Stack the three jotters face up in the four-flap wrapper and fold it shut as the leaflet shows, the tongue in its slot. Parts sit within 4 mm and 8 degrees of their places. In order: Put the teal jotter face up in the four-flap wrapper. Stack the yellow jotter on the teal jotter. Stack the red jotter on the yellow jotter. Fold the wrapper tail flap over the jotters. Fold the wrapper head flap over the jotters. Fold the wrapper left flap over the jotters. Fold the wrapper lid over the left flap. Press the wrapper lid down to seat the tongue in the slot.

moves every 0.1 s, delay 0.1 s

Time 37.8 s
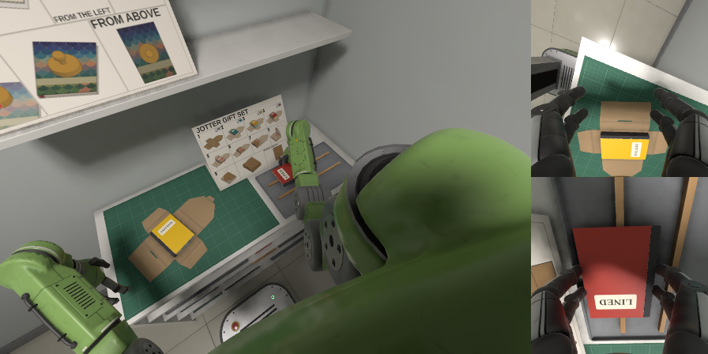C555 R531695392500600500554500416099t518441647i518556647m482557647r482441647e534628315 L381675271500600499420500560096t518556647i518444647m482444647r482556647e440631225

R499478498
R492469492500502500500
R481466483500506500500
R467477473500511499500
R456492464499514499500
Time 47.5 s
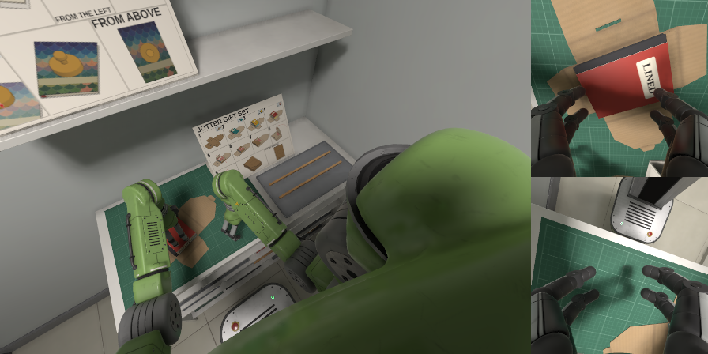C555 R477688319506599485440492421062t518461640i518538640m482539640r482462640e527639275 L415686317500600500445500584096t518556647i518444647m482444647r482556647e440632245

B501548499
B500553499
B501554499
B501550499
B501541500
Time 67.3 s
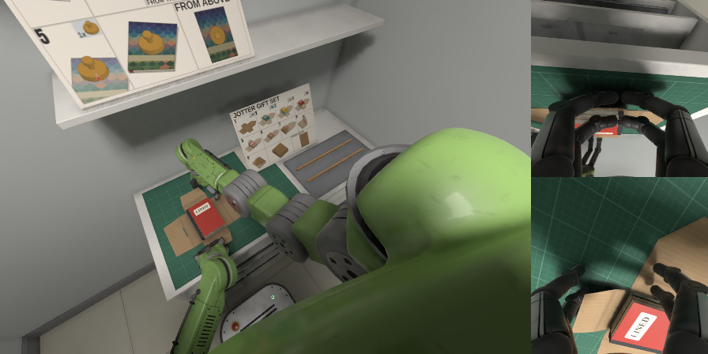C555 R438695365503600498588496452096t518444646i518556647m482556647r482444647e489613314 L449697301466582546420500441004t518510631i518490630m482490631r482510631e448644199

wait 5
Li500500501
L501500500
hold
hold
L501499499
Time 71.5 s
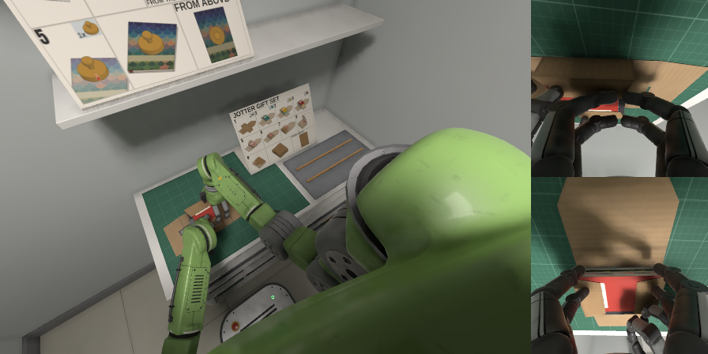C555 R449691341485598490559500419096t518444646i518556647m482556646r482444647e512630292 L434691322466582546420500440005t518511631i518490631m482490631r482510631e452645216

L496489493t500514501i500489500m500488500r500512500
L493482490499500499500t500516500i500485500m500484500r500516500
L490479489497500497500t500516500i500482501m500482501r500518501
L488483491495501494500t500513505i500482508m500482508r500518508
L487490495492501491500t500510508i500486509m500486509r500514509
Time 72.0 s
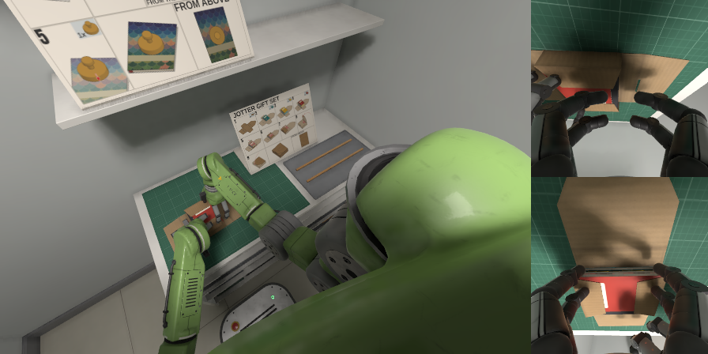C555 R449691341485598490559500419096t518444646i518556647m482556646r482444647e512630292 L431684318468584544420501441037t518528632i518475631m482475631r482525631e452645214

L488495497491501490500
L489496499491501490500
L489497498490500489500
L488496498490500489500
L488496499490501490500
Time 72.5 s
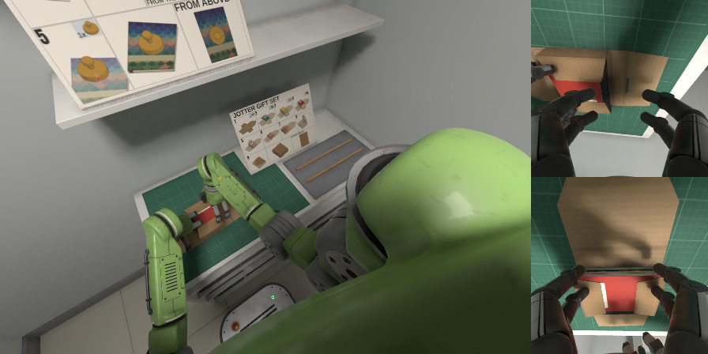C555 R449691341485598490559500419096t518444646i518556647m482556646r482444647e512630292 L426681316483593533419506442061t518538640i518461640m482461640r482540640e450643224

L489497498491501490500t500501500
L488500498491501489500
Rr500501500 L486505498492501489500
L484512497495501490500
L483519496497501491500
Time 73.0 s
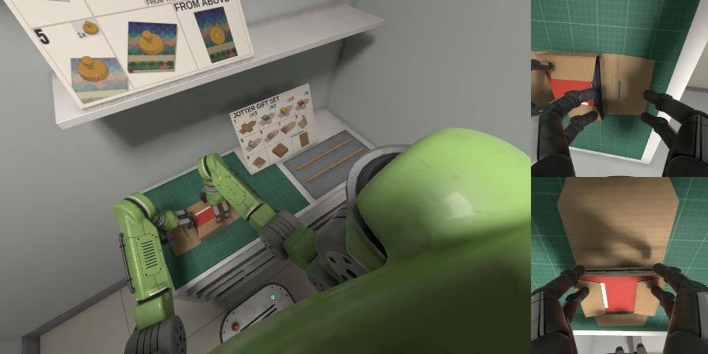C555 R449691341485598490559500419096t518444646i518556647m482556646r482444647e512630292 L419682315506599514420513442062t518539640i518461640m482460640r482540640e444638236

L485521496499500493500
Rm500499501 L489519497501500495500
L493513498502500497500
L497505499
L499502499
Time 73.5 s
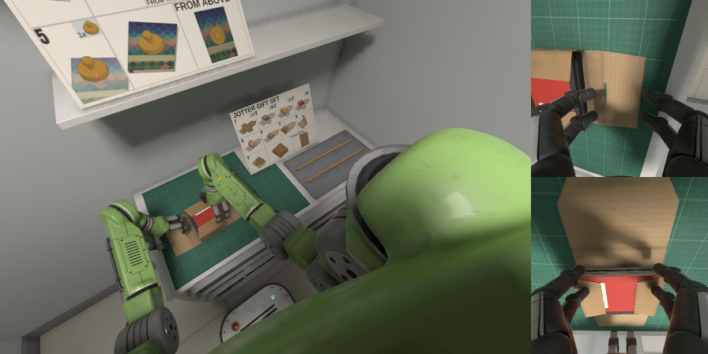C555 R449691341486598489559500419096t518444646i518556647m482556647r482444646e512629292 L413691313518597513422522442062t518539640i518461640m482461640r482540640e439639239

hold
hold
L501499499
hold
Rr500500501 L502503500
L504508502
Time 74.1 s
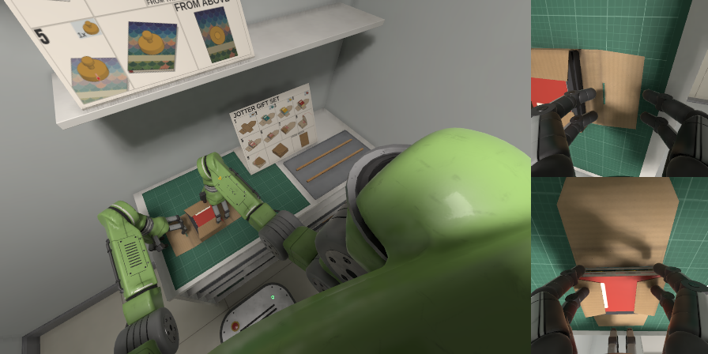C555 R449690341486598489559500419096t518444646i518556647m482556647r482444646e512629292 L412692313518597513422523442062t518539640i518461640m482461640r482540640e439639238

L504511502
L503511501
L502508501
Rm500500499 L503504502
L505501502
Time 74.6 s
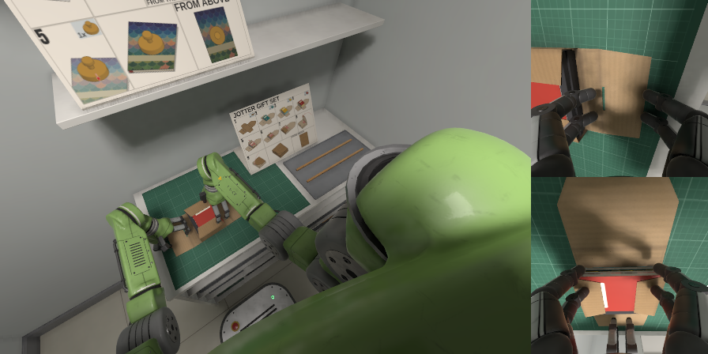C555 R449690341485598490559500419096t518444646i518556647m482556647r482444647e512629292 L414697315518597513422522442062t518539640i518461640m482461640r482539640e439640239

Rr500501500 L506501503r500499500
L505501502500500500500
L504501501r500495500
Rm500500501r500501500 L504499501499500501500r500494500
L504497501498500503500t500496500r500493500
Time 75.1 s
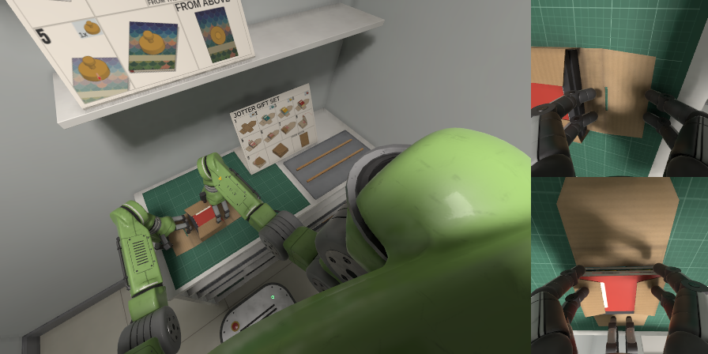C555 R449691341485598490559500419096t518444646i518556647m482556646r482444647e512630293 L415697316516598512421521442065t518541640i518461640m482461640r482543640e440639240

Rm500499501 L504495502497501504500r500492500
L504493502496501505500t500495500r500491500
L505492503496500506500r500490499
L506493503495500506500t500496500r500491499
L506493503495500506500r500490499
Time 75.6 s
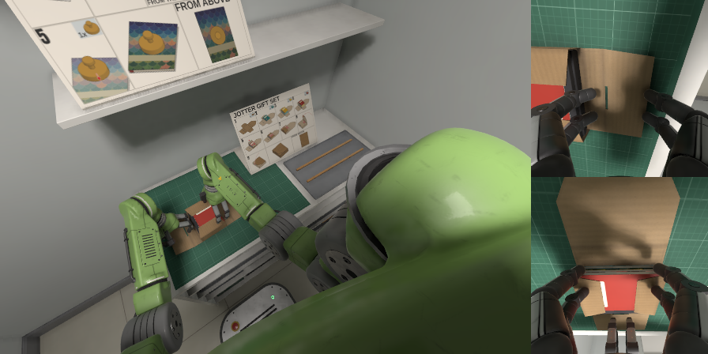C555 R449691341486598490559500419096t518444646i518556647m482556647r482444647e512630292 L416694316507600505420509441063t518540641i518461640m482461640r482542641e441638242

L506493503495500506500t500496499
Rm500498500 L507493504495500506500r500490498
L507494504495500506500r500490498
L508494504495501506500r500490498
L506494504495501507500t500502500r500502500
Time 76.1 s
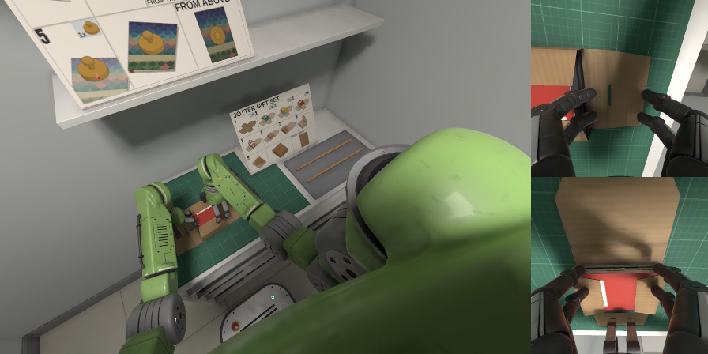C555 R449691341485598489559500419096t518444646i518556647m482556646r482444647e512630292 L418691318495600496420493441059t518536640i518461640m482461640r482533639e443636246

L506495504496500507500r500506501
Rm500498501 L506495504496500507500r500506501
L506496503495500506500t500501500r500504501
L507497503495500506500
L507497504495500506500
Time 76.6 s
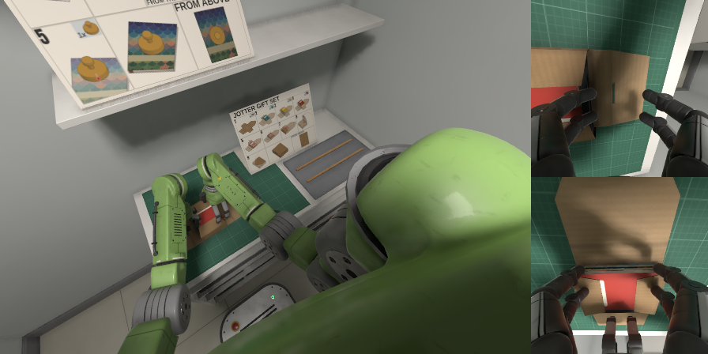C555 R449691341485598489559500419096t518444646i518556647m482556647r482444647e512630292 L421689320482598487421478442062t518538640i518461640m482461640r482538640e446633251

L506497504496500506500
L504497503497500504500
L502499500499500502500
hold
hold
